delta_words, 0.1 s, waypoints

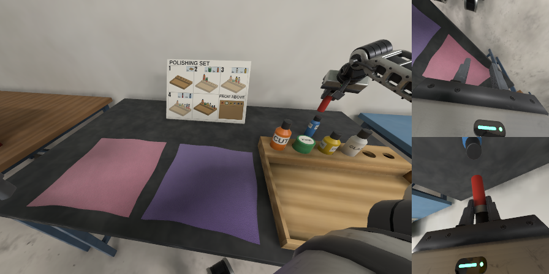R 512 228 549, 29 79 54, -88 0 47, 26. L -337 196 101, 0 100 0, -91 0 -41, 44. Base. Head -24 39. Camera 398, 0 63 78, 100 0 0

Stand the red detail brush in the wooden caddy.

R right 29 up 1 near 70 cw 3 close 26 L up 1 tipright 1 B500500500 E501500
